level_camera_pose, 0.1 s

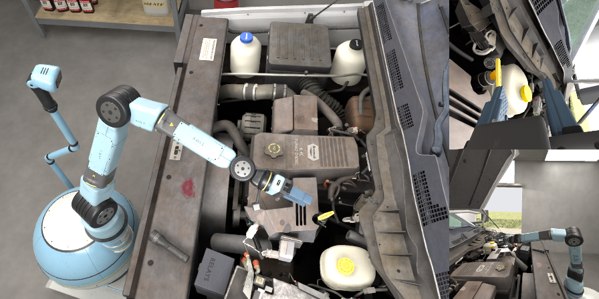R 249 1028 488, 89 24 -38, 11 -94 -33, 46. Camera 2322, 0 83 55, 100 0 0
R562757372589524462511406467046

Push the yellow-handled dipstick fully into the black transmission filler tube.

R560750373589524462512406467050
